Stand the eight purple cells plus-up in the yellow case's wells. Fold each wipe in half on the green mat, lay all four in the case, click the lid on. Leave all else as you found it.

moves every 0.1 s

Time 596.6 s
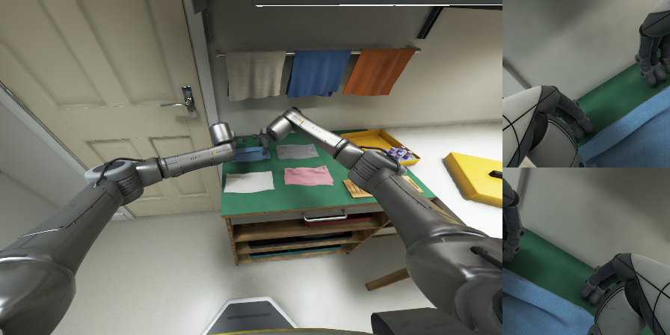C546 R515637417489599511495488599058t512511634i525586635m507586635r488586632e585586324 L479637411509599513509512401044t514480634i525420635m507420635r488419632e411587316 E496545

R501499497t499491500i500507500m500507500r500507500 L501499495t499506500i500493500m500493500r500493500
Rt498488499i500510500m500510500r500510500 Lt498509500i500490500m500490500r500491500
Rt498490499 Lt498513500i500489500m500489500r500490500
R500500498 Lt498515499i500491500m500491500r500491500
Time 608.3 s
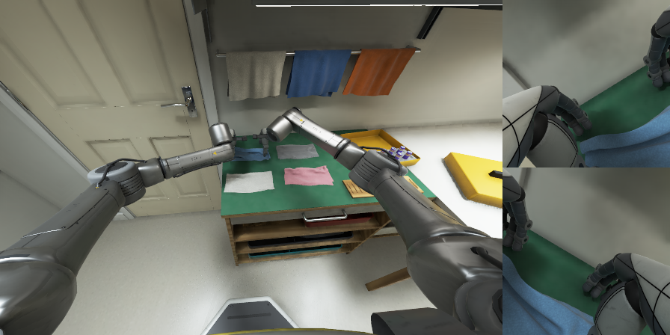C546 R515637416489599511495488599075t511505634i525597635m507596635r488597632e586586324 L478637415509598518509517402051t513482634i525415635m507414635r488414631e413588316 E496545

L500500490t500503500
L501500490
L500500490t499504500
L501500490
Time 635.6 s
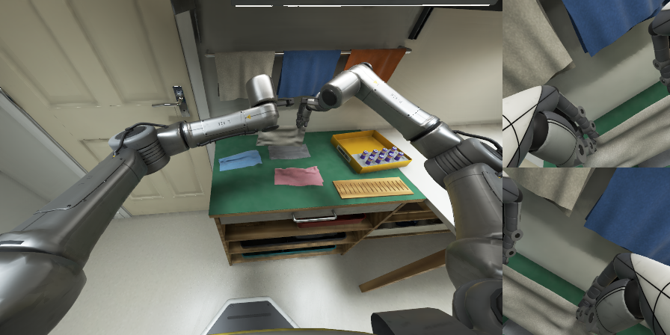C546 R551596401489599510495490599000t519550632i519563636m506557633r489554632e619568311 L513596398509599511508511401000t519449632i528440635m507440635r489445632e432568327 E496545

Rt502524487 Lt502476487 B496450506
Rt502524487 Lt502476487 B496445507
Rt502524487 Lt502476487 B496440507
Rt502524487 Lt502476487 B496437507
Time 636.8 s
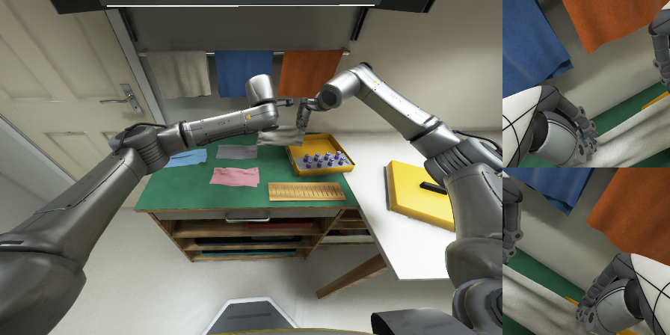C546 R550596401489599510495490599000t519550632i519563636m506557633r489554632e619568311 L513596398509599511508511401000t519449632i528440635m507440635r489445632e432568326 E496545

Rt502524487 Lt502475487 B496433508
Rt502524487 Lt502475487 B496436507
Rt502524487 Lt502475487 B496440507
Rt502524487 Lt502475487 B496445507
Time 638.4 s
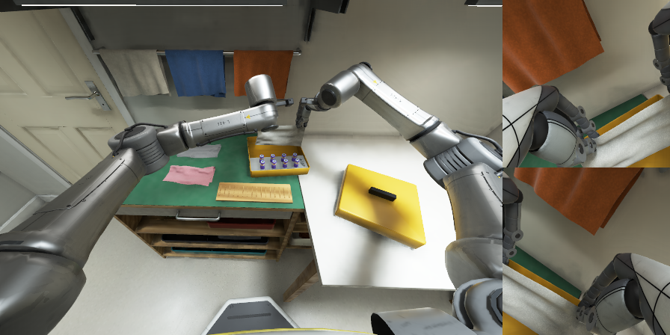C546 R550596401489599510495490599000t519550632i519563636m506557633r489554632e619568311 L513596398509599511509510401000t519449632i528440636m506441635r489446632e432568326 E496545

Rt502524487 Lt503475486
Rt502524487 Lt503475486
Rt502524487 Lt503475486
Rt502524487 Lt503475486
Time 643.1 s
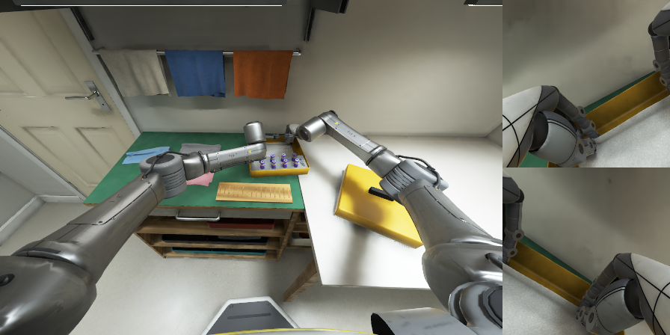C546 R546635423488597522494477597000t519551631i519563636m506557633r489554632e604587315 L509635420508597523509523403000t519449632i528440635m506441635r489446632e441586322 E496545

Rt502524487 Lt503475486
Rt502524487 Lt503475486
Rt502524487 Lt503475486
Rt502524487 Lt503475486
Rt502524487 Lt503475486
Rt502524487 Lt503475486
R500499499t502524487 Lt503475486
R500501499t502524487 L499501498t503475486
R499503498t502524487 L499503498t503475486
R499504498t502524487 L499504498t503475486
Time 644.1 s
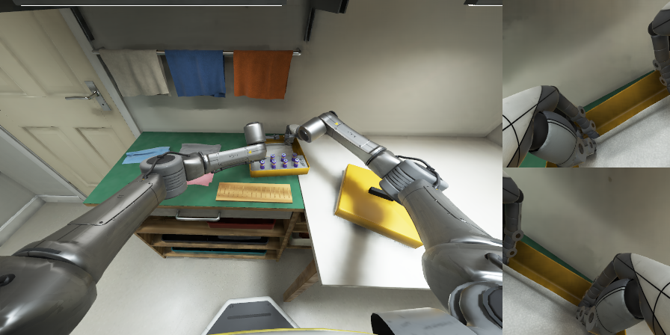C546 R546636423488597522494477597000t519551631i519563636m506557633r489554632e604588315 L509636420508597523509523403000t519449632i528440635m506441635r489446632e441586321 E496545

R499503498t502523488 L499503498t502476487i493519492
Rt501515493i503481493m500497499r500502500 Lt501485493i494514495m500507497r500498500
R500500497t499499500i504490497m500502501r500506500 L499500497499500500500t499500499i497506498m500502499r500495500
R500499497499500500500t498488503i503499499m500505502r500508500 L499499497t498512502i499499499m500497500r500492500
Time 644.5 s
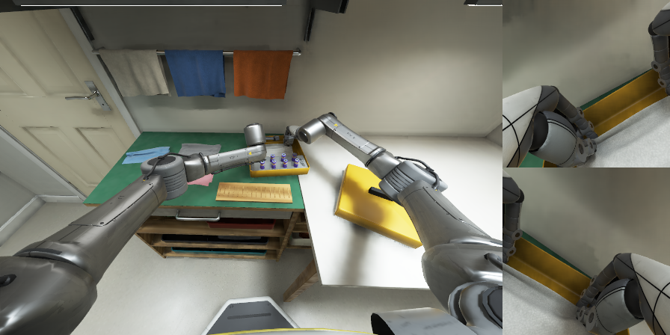C546 R546637422488597522494477597000t519550632i524562636m506558634r489557631e604588315 L509637419508597523509522403000t519450632i526438636m506441635r489444631e442587321 E496545

R499498497i501499499r500505500 L499498497t498510502i499501499m501499500r500495500
R498497497499500500500t498487502i501505499m501506501r500506500 L499498497499500500500t498512502i499497499m501495500r500494500
R499498497t499494501i501502500m500502500r500502500 Lt499505501i500498500m500497500r500497500
R499499497499500499500t499492500i500505500m500504500r500504500 L500498497499500499500t499507500i500495500m500495500r500494500
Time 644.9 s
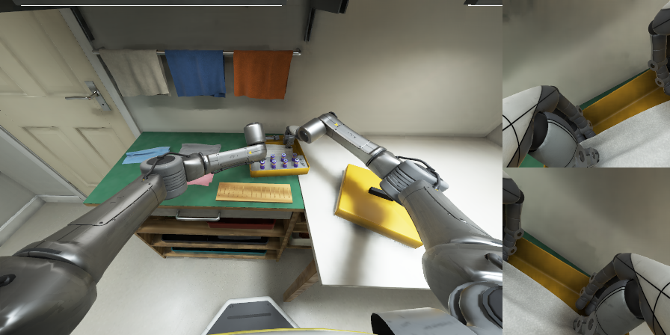C546 R546636422488597520494479598010t516537634i525564635m507564635r489564631e604588315 L509637419508597522509521403009t517462634i524437635m507437635r489437631e441587321 E496545

Ri500502500m500502500r500502500 L500499497t499504500i500498500m500498500r500498500
R499499497499500500500t498491500i500505500m500505500r500505500 L499499497499500500500t499507500i500495500m500495500r500495500
Rt498491501i500504500r500504500 L499499497t499507500i500496500r500496500
R499499498499500500500
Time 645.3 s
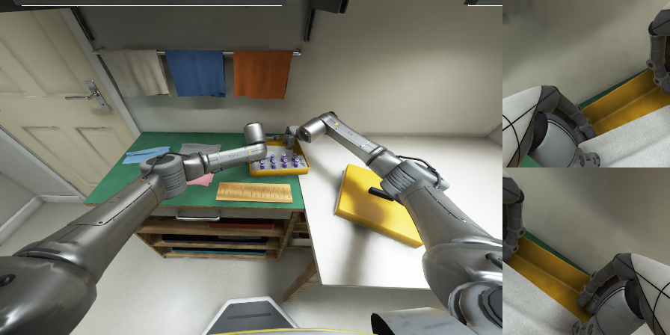C546 R546636421488597519494480598021t515531634i525568635m506569635r489569631e605587315 L509636418509598520509520402019t516468634i525432635m507432635r489431631e441586322 E496545

Rt499494501 Lt499505501
hold
Rt499497501
Rt499495500i500502500m500502500r500502500 L499499499t499505500i500498500m500498500r500498500
R500497498 L499496498
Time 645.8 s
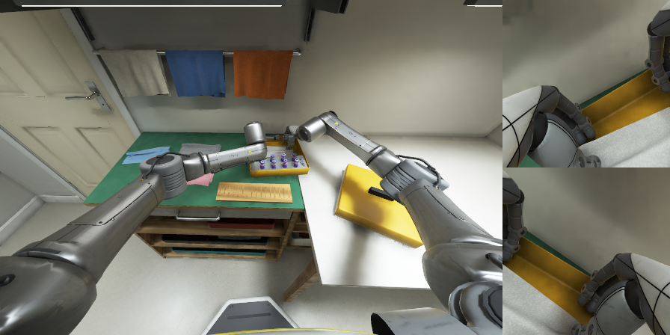C546 R546636421488598518494481598025t515529634i525570635m506570635r489570631e604587315 L509636418509598520509520402024t515470634i525430635m507430635r489429631e441586322 E496545

R500493497t499494500i500503500m500503500r500503500 L499492498t499505500i500497500m500497500r500497500
R499488497 L499487497i500497500
R498483497t500501500i500503500m500503500r500503500 L499483496t500499500i500497500m500497500r500497500
R498479496t500503500 L500479496
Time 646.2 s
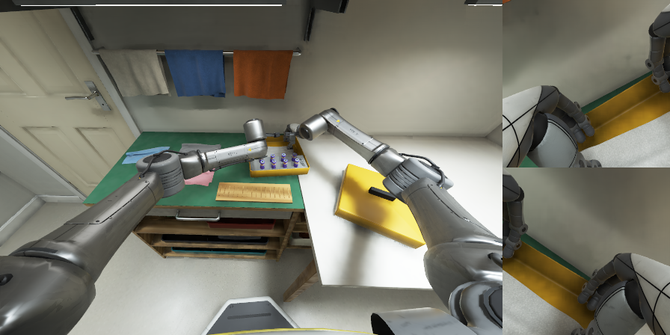C546 R546632420489598518494481598033t514524634i525573635m506573635r489574631e606585315 L509632417509597521509520402032t514475634i525427635m507427635r489426631e439585322 E496545

R499477496t500502500i500502500m500502500r500502500e500494503 L499477496t500499500i500498500m500497500r500497500
R499477495 L498476494499500500500t500501500
R496478493499500500500t500498500i500502500m500502500r500503500 L494478492498500500500t500502500i500497500m500498500r500498500e492487504
R491480487498501499500t499495500i500505500m500505500r500505500 L489481486497499501500t499505500i500495500m500495500r500495500
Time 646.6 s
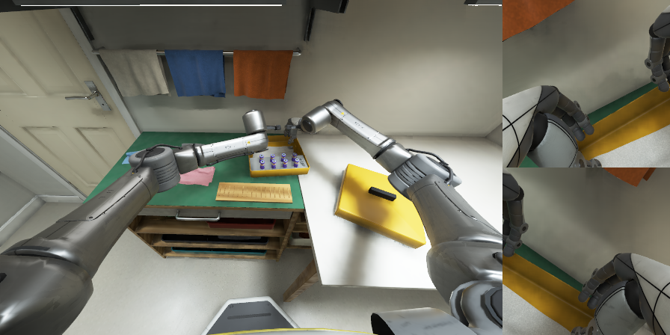C546 R546624418489598518494481598034t514526634i525575635m506575635r489576631e607582315 L508623415509598519509519402034t514475634i525424635m507424635r488423631e436581323 E496545

R485484480496501498500t500498500i500502500m500502500r500502500 L482486480495499501500t500502500i500498500m500498500r500498500
R482488476495501497500t499497500i500504500m500504500r500503500 L479489476494499501500t499504500i500496500m500496500r500496500
R481489476494501497500t500499500i500502500m500502500 L478491476494499501500t500502500i500498500m500498500r500499500
R482491476494501497500t499495500i500505500m500505500r500505500 L479492476494499502500t499505500i500495500m500495500r500495500
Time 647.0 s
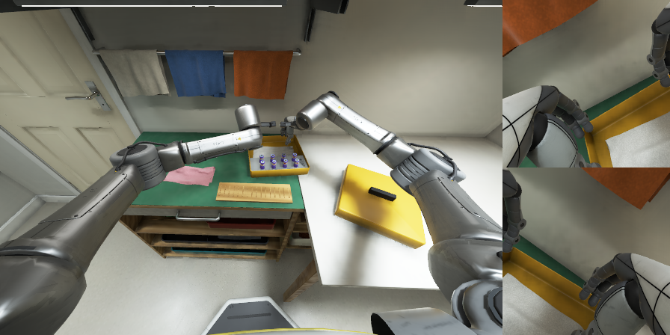C546 R540619410492599512496487599042t514522634i525580635m506580635r489580632e608579317 L501618406507599513510513401043t514479634i525419635m507419635r488419632e426579323 E496545

R484491478494500498500t500498500i500501500m500501500r500501500 L481493478494500502500t500502500i500499500m500499500r500499500
R487493482495500498500t499496500i500503500m500504500r500504500 L485494482495500501500t499504500i500496500m500496500r500496500
R490495487496500499500t499494500i500506500m500506500r500506500 L489495487496500501500t499506500i500494500m500494500r500494500e491494500
R494497493498500499500t499491500i500509500m500509500r500509500 L493497493t499508500i500491500m500491500r500491500
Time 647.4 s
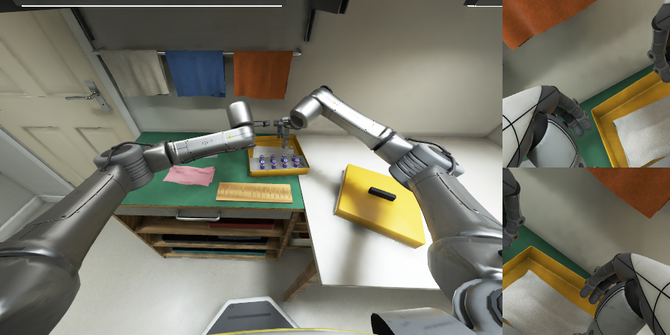C546 R535616402494600506496494600052t513517634i525585635m506585635r489586632e606577318 L495616399505600507511507401053t513484634i525415635m507414635r488414632e419578322 E496545

R498498497 Lt499506500
hold
hold
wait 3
R498499499
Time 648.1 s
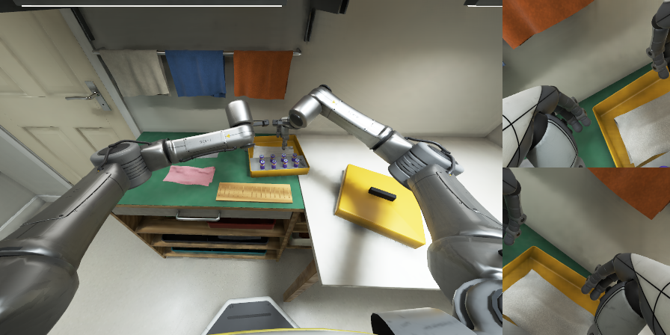C546 R534616402495600505496495600065t512510634i525591635m506591635r488592632e606576318 L494616399505600506511506401065t512490634i525408635m507408635r488408632e418577322 E496545

hold
hold
hold
B500502500
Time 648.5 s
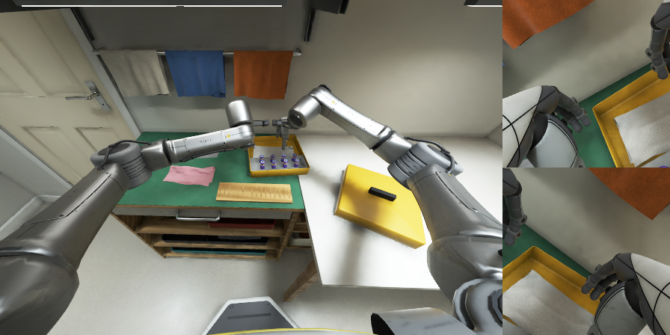C546 R534616402495600505496495600065t512510634i525591635m506591635r488592632e606576319 L494616399505600506511506401065t512490634i525408635m507408635r488408632e418577322 E496545

B501507499
B501514498
B501522498
B502530497
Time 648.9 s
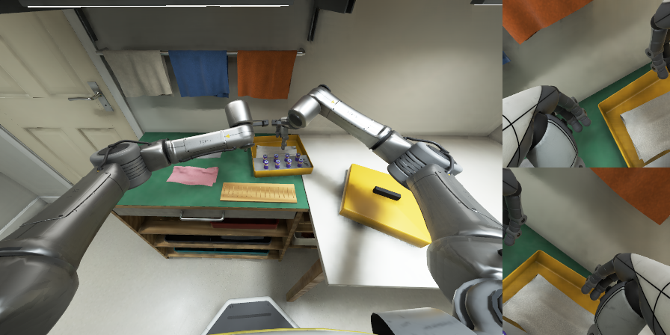C546 R533616402495600505496495600065t512510634i525591635m506591635r488592632e606576319 L493616399505600506511506401065t512490634i525408635m507408635r488408632e419577322 E496545

B503537496
B503543496
B503549496
B504555495
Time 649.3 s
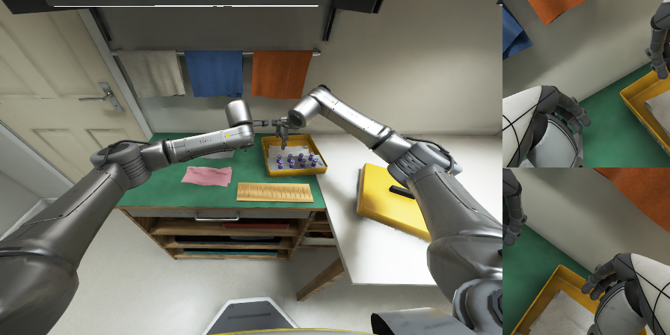C546 R533616402495600505496495600065t512510634i525591635m506591635r488592632e608576319 L494616399505600506511506401065t512490634i525408635m507408635r488408632e420577322 E496545

R499498498 L499499498 B505560494
B505565493
B505569493
B506571493
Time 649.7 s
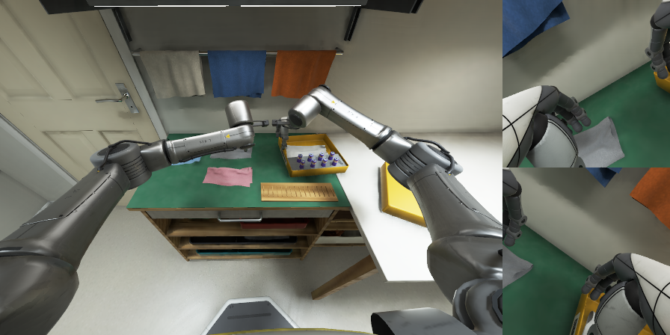C546 R534616402495600505496495600065t512510634i525591635m506591635r488592632e609576319 L494616399505600506511506401065t512490634i525408635m507408635r488408632e422577322 E496545

B506573493
B506574493
B505575493
B506575493
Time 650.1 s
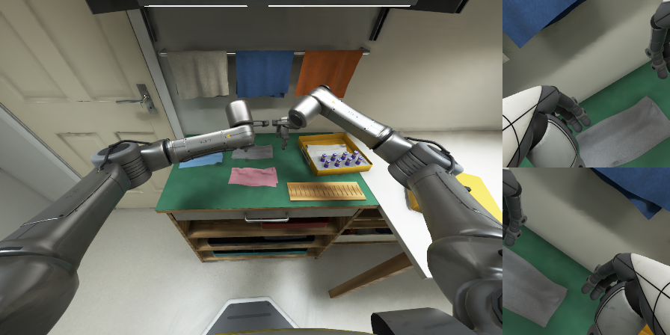C546 R534616401495600505496495600065t512510634i525591635m506591635r488592632e609576319 L494616398505600506511506401065t512490634i525408635m507408635r488408632e422577322 E496545

B506575492
B506573492
B505571493
B505568494
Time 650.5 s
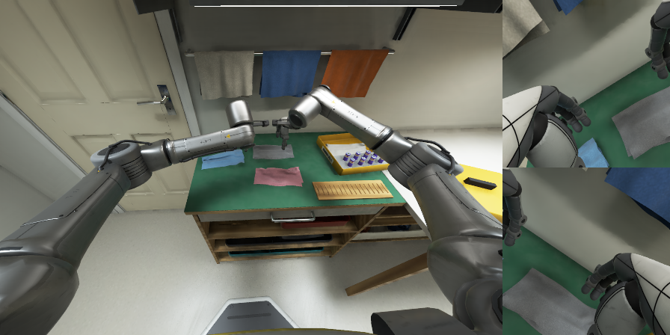C546 R534616401495600505496495600065t512510634i525591635m506591635r488592632e609576319 L494616398505600506511506401065t512490634i525408635m507408635r488408632e422577322 E496545

B505563494
B504558494
B504554495
B503548495
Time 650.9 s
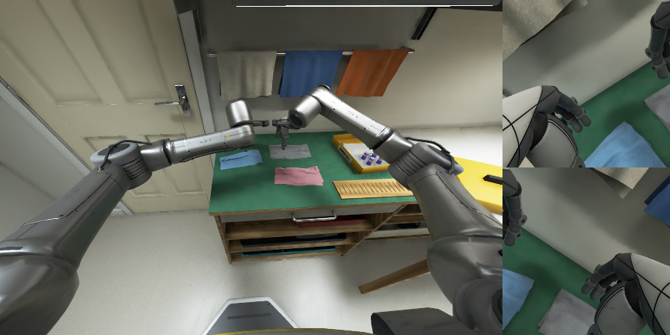C546 R534616402495600505496495600065t512510634i525591635m506591635r488592632e608576319 L494616399505600506511506401065t512490634i525408635m507408635r488408632e421577322 E496545

B503541496
B503535497
B502528497
B501521498
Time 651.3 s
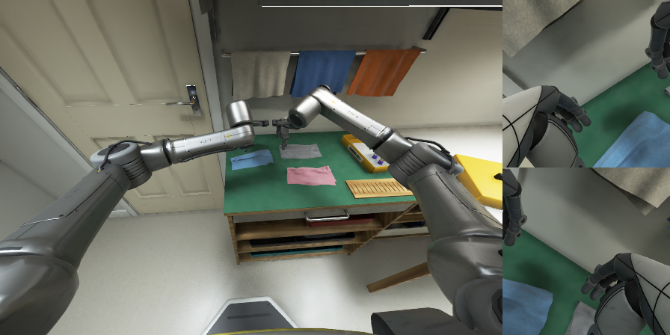C546 R534616401495600505496495600065t512510634i525591635m506591635r488592632e608576318 L494616398505600506511506401065t512490634i525408635m507408635r488408632e420577322 E496545

B501513499
hold
hold
hold
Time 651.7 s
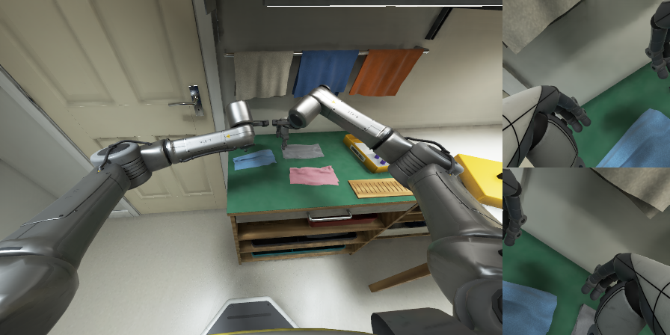C546 R534616401495600505496495600065t512510634i525591635m506591635r488592632e606576318 L494616398505600506511506401065t512490634i525408635m507408635r488408632e418577322 E496545

hold
hold
hold
R495504500501500500500i500501500m500501500r500501500 L495504497501500500500t500501500
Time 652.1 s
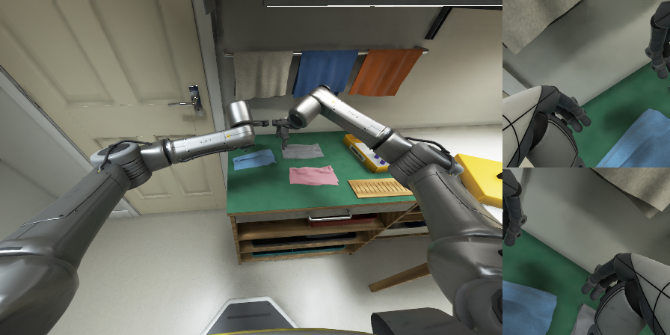C546 R534616402495600505496494600065t512510634i525591635m506591635r488592632e606576318 L494616399505600506511506401065t512490634i525408635m507408635r488408632e419577322 E496545

R491509501503501500500t500499500 L491509496503500501500
R486515502504501500500i500501500m500501500r500502500 L486515494504501501500t500501500i500499500m500499500r500499500
R482519503505501501500t500499500i500502500m500501500 L483519492505501501500t500501500
R482522504506501501500t500499500m500501500 L482523492505501501500t500501500i500498500m500498500r500498500
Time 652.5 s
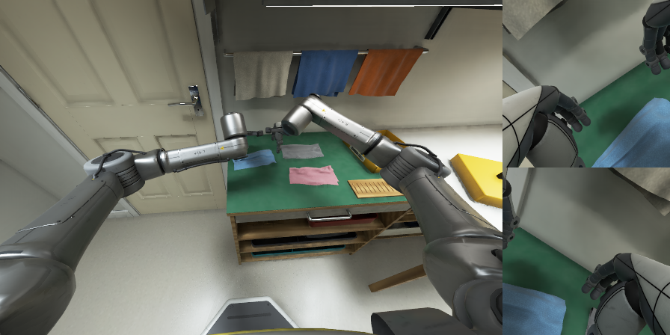C546 R528623403494599511497489599067t512509634i525593635m506593635r488594632e603580319 L488623396503599512510512401067t512491634i525407635m507407635r488407632e413582319 E496545

R484523503506501501500m500501500 L484524493505501501500t500501500
R490521502 L489521495
R495519500 L495519497e497509495
R499515499 L499516498
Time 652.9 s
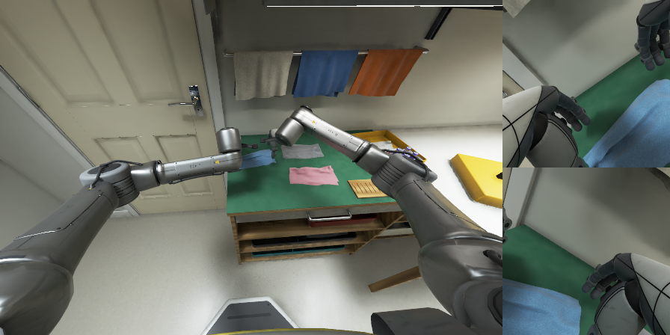C546 R525632405494599515498485599068t512509634i525594635m506593635r488594632e599585319 L485632395502599516509515402069t512491634i525406635m507406635r488406632e409588315 E496545

R500514498 L500513499
R499510499 L499510499
R499506499 L499507499
R500504499 L499505499
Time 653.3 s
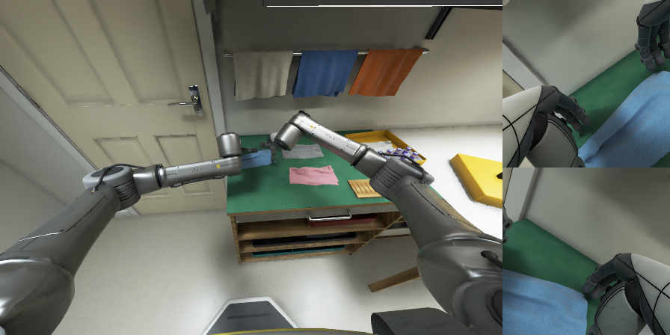C546 R524636405494599515498485599068t512509634i525594635m506593635r488594632e599588318 L485636395503599515509515402069t512491634i525406635m507406635r488406632e409590314 E496545

R500504498 L500504498
R500502495 L500503496
R500500492t500499500m500501500r500501500e500506497 L500500494t500501500
R500500490 L500499493
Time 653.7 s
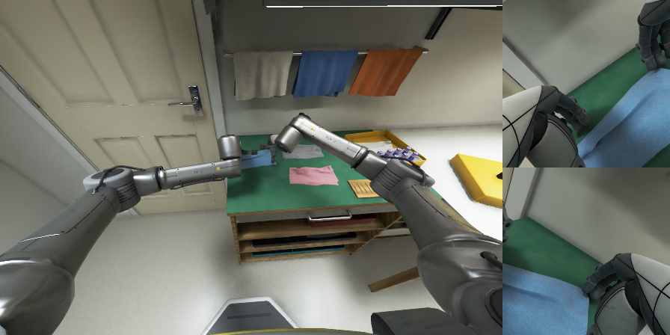C546 R525637403493599515498485599068t512509634i525594635m507594635r488594632e599589317 L485637394503599516509515402069t512491634i525406635m507406635r488406632e409591314 E496545

R500500489t500498500 L500499493
R500500490 L500500493
R500500490t499496499i500501500 L500500493t500501500
R500500490 L500499493
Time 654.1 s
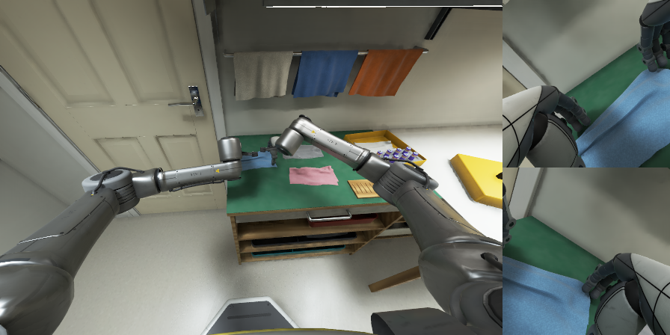C546 R525637399493599515498485599068t512509634i525594635m507594635r488595632e601590316 L485638392503599516509515402068t512490634i525406635m507406635r488406632e408592313 E496545

R500499489t499495499 L500499492t500503499
R501499489 L500499492
R500499490t499496500m500501500r500501500 L500499493t500503499i500499500m500499500r500499500
R500499490 L500499493t500502500
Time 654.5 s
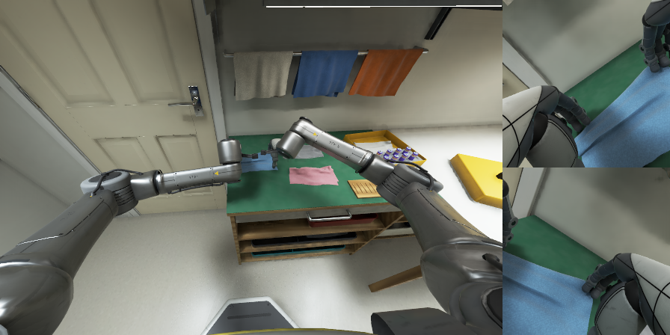C546 R525637395493599515498484599072t511506633i525594635m507595635r488595632e603590315 L485637389503599516509515402071t511494633i525406635m507406635r488405632e407593312 E496545

R500499490 L500499493t500500501
R500500490t500499500 L500499493
R500500489i500501500 L500499493e499499500
R500500489t500499501 L500500493e499499500
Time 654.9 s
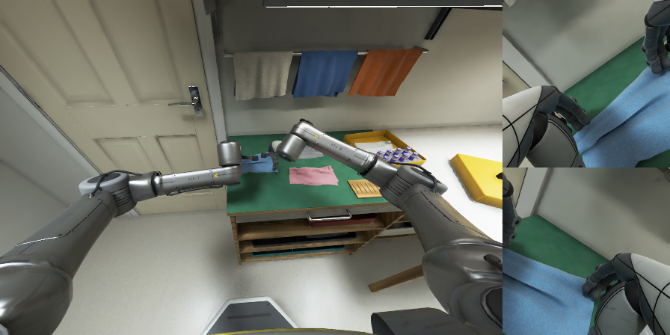C546 R525637391493599515498485599072t511507634i525595635m507595635r488595632e605591313 L485638386503599516509515402071t512492634i525405635m507405635r488405632e406593312 E496545

R500499490 L500500493t500501500e499500500
R500500490 L500500492
R500500490t499496500m500501500r500501500 L500500492t500503499i500499500m500499500r500499500
R500500489 L500499493
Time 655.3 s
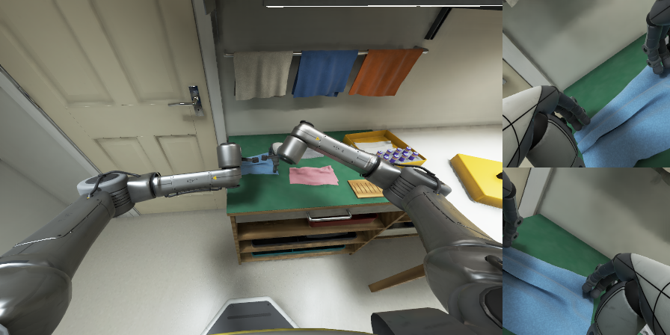C546 R525637388494599515498485599071t512508635i525595635m507595635r488596632e607591312 L485637384503599516509515402071t512492634i525405635m507405635r488404632e405593311 E496545

R500500490t499495499 L500499494t499504499
R500500493t499495499 L500499496t500502500
Rt499495499
L499499499t500499500
hold
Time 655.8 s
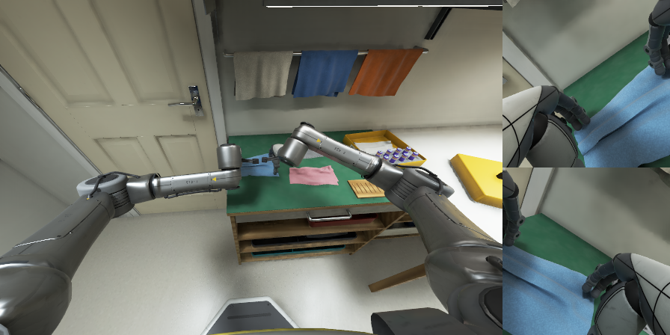C546 R525637386493599515498485599073t511506634i525595635m507596635r488596632e608591311 L485637382503599516509515402073t511494633i525405635m507404635r488404632e405594311 E496545

Lt500497500i500502500m500502500r500501500
L500500498499500500500t500494500i500504500r500505500
L500501497498500500500t501486500i500508500m500504500r500507500
L500501497497500500500t502475498i499514499m500507499r500506500
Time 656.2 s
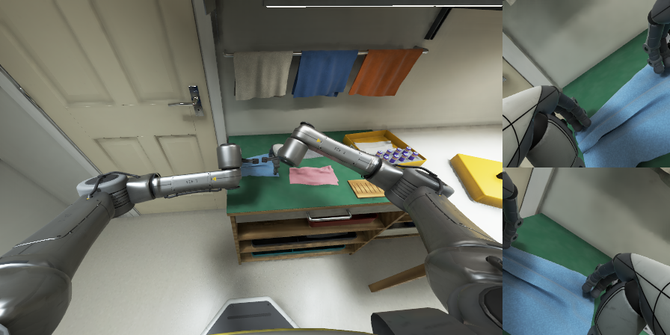C546 R525637386494599515498485599074t511505634i525595635m507596635r488596632e608591312 L485638382502599514509513401059t513485633i525411635m507408635r488410632e405594311 E496545

L499501497496500500500t502474497i499515499m500509499r500506500
L499500499496500499500t500485498m500509499r500507500
L500500500496500499500t497518502i501491501m500498501r500498500
L500500500496500500500t496523502i501486501m500494501r500494500
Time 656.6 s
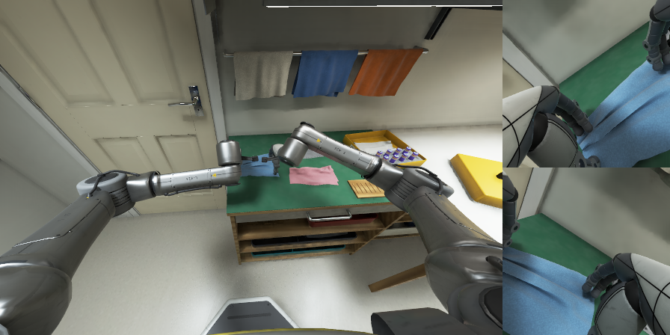C546 R525637386494599515498485599074t511505634i525595635m507596635r488596632e608591312 L485639382503600508509507401046t514477634i524416635m507414635r488413632e405593312 E496545

Rt500498500 L500500499t497518501
Lt499509500
Lt499506500
hold
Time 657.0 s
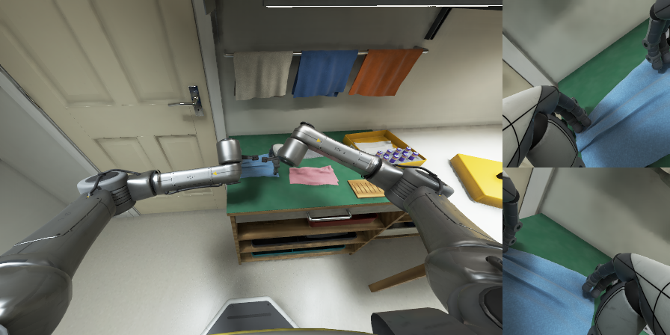C546 R525637386494599515498485599074t511505634i525595635m507596635r488596632e608591312 L485639382503600506509506401063t512489634i525409635m507410635r488409632e406593312 E496545

L500500500499500500500t499505500i500499500m500498500r500499500
R500499499t500499500 L500501502497500500500t499506500i500498500m500497500r500498500
L500501503496500499500i500498500r500498500
L500501502t499507500i500496500m500496500r500496500
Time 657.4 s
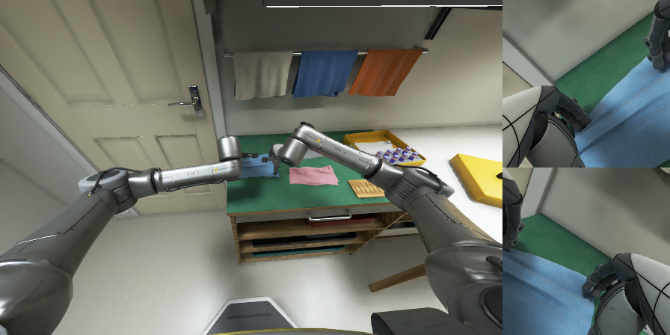C546 R525637386493599515498485599074t511505634i525595635m507596635r488596632e608591312 L485639383503600502509501400070t511494634i525407635m507408635r488407632e407592313 E496545

L500500502i500498500r500497500
L500500502i500496500m500493501r500496500
L500500503t500499500m500493501
L499500503t500501500i500495500m500489501r500495500
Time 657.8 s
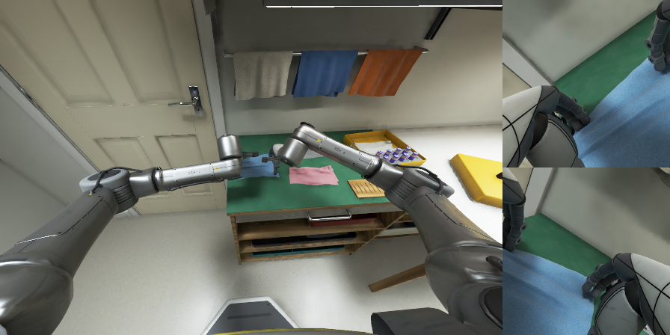C546 R525637386494599515498485599074t511505634i525595635m507596635r488596632e608591312 L486639384504600502509502400077t511497634i525403635m507404635r488402632e407592313 E496545

Rt500500501 L499500502i500498500r500497500
Rt500500501 L499500502t499504500i500496500m499488500r500496500
Rt500501500 L499501502t500501500i500498500m499493500r500499500
Rt500500499 L499501503t499504500i500495500m499491500r500496500
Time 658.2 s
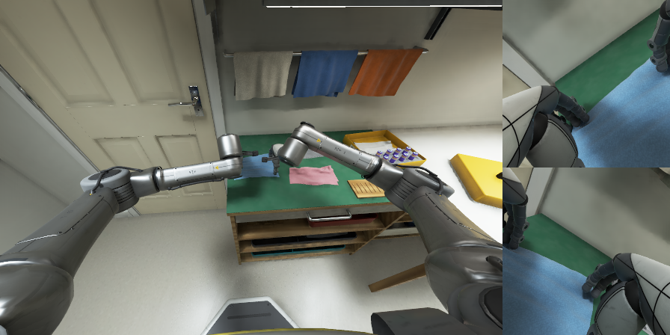C546 R525637386494599515498485599073t511506634i525595635m507596635r488596632e608591312 L486639385504600502509502400086t510500634i525399635m506397635r488398632e408591314 E496545

L499500503t500502500i500497500m500493500
L499500503t499505500i500495500m500490499r501494500
L499500502t500502500i500498500m500494499r501497500
R499499499t500501500 L499500502t499505500i500496500m500493499r500495500
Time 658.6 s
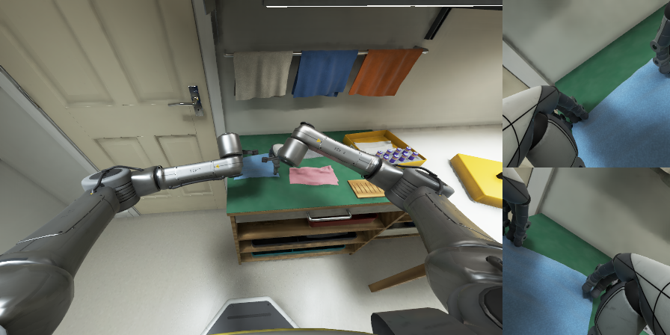C546 R525637386493599515498485599074t511505634i525595635m507596635r488596632e608591311 L486639386504600502509501400098t510504634i525393635m506387634r489393632e408591314 E496545

Lt499505500m500500501
Lm500503501
L500500499t500503499m500505501
hold
Rt500501500
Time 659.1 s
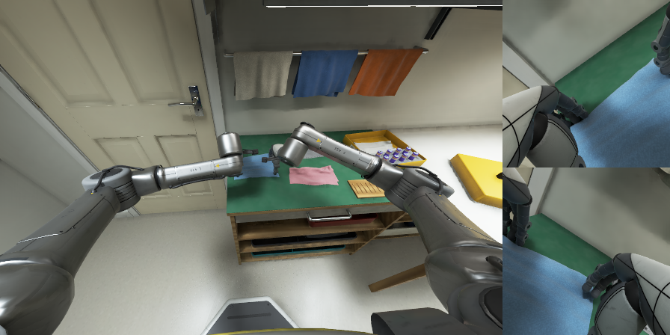C546 R525637386494599515498485599073t511506634i525595635m507596635r488596632e608591311 L486639387504600502509501400102t509508633i525391635m506389635r488390632e409591314 E496545

R500497499 L499498499
R500494499 L499495499m501503500
R499491500 L499493499
R499490500 L500491499t500499501m500501500
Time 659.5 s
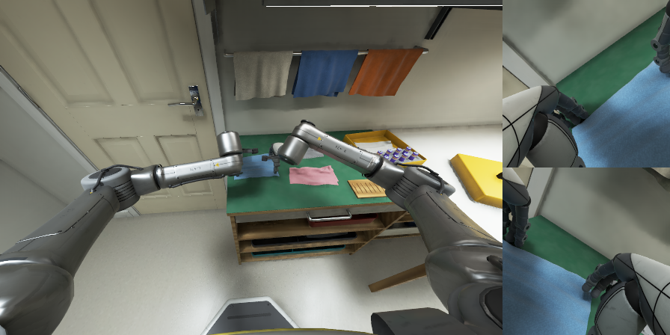C546 R525635386493599515498485599073t511506634i525595635m507596635r488596632e608590312 L485638387504600502509502400102t509509633i525391635m507391635r488390632e408591314 E496545

R499491502t500503500i500497500m500497500r500497500 L500491500501500500500t501495501i500503500m500502500r500502500
R499495505500499501500t500507500i499496500m500498500 L500492502502500500500t500495501i500502500m500501500r500505500
R498497508t500502500i500498500m500499500r500499500 L499494504503500499500t500488502i499506501m500503500r500507500
R498498509500500501500t500503500i500497500m500497500r500498500 L499495505505501498500t500499500i500502500r500500499
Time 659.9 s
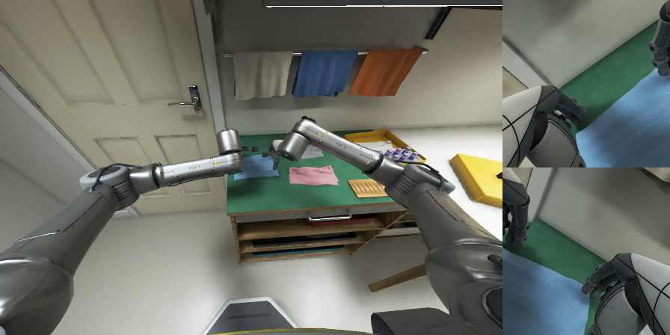C546 R525633388492599515497485599066t512510634i525592635m507594635r488594632e607589313 L485635388504600505509505400089t510500635i525396636m507394635r489396632e408590314 E496545

R498499510500500501500t501504500i500495500m500495500r500495500 L499496505506501497500t500498499i500504500m500505500r500501500
R497499509500499502500m500495500 L500497505506501497500t501497499i500506499m500508500r500504500
R497499509t501504500i500495500m500495500r500495500 L500498506506501498500t501493500i500509500m500510500r500509500
R498499509t501504500i500496500m500495500r500495500 L500499506505501498500t502491500i500510500m500511500r500510500
